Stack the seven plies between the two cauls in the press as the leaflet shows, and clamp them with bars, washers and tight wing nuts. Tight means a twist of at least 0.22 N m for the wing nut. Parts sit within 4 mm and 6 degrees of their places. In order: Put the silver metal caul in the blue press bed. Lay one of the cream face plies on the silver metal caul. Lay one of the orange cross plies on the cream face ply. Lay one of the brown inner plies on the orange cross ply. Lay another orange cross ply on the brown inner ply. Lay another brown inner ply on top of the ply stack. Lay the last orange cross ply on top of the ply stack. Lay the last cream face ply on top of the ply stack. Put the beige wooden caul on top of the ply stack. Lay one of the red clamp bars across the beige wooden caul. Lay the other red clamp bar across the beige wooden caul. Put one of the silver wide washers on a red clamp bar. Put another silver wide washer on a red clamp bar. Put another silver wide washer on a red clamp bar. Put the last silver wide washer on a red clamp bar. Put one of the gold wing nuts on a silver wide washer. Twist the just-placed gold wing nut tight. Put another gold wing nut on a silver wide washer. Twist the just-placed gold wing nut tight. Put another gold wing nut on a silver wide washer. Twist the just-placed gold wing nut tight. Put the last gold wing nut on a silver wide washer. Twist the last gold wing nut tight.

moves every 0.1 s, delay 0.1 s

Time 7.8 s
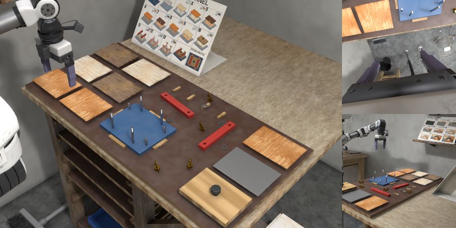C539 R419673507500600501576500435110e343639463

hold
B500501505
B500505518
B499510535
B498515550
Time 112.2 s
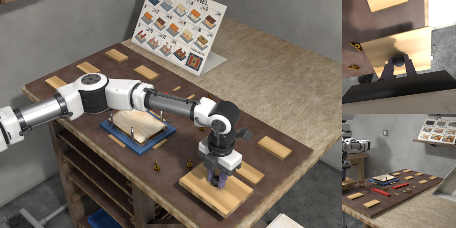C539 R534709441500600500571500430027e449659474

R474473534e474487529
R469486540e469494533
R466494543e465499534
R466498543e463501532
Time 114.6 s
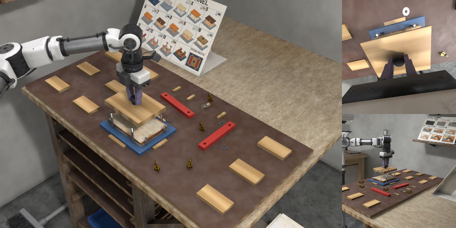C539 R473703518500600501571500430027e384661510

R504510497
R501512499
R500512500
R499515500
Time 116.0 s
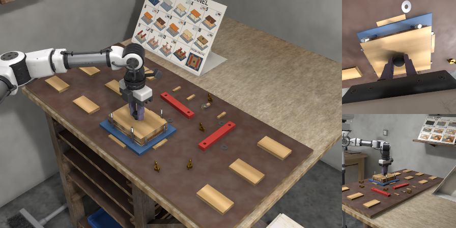C539 R474719517500600501571501430027e385668510

hold
hold
hold
R500496500
R500489500
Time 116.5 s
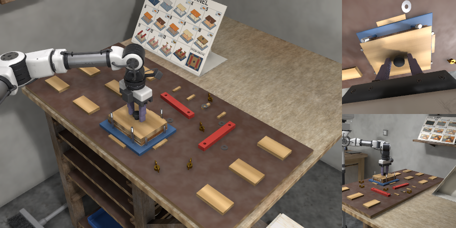C539 R474719517500600501571501430044e385668510

R500477500
R500465500
R500464500e503479500
R500472500
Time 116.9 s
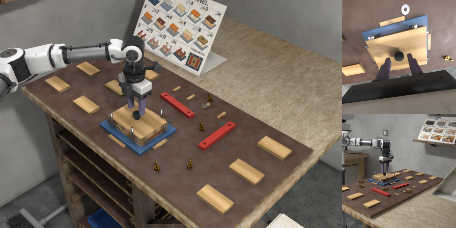C539 R474708517500600501571500430044e385662510

R500484500
R500494501
hold
R500500500
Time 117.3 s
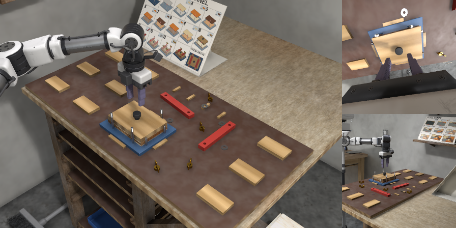C539 R474702517500600501571501430044e386659510

hold
B503498500
B513494500
B527488500
B540482500
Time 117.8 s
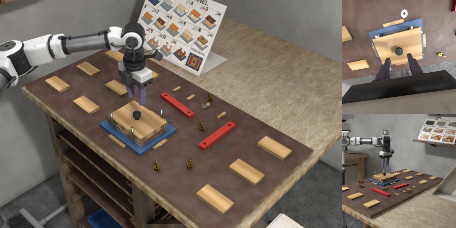C539 R475701518500600501571501430044e387659511

B549477500
B553475500
B553475500
B549478501
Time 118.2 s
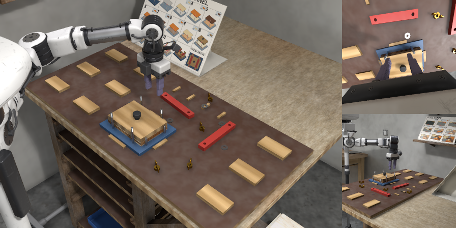C539 R493702535500600501571501430044e407659530

B541482501
B528487500
B514493500
R499497498500500500500
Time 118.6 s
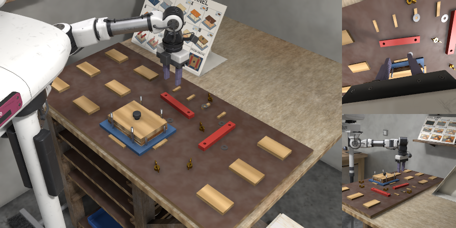C539 R505703547500600500571500430044e416659540

hold
R499499500
hold
hold
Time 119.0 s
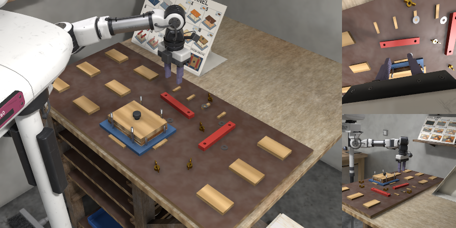C539 R505702547500600500571500430044e417659540

hold
R505499494500500500504
R512500487
R522504476
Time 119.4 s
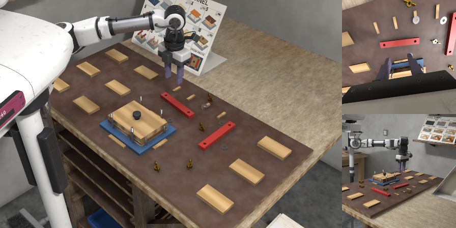C539 R506702546500600500571500430045e419659540

R529507467
R534508461e534500493
R536508459e536500492
R537508459e538501489
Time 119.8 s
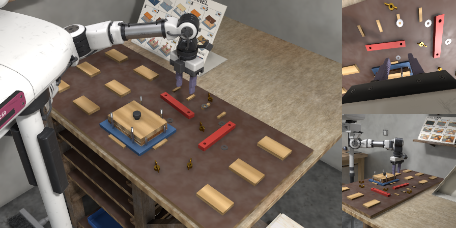C539 R517704534499600500571501430048e428660538

R537509458500499499500e538502488
R536511459e538503485
R534511462
R527516470
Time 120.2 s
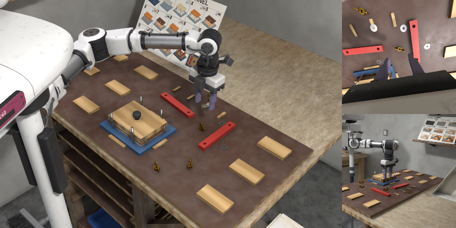C539 R533708517500600500572500431048e445661533

R518521479
R509522490
R503518496
R500511499
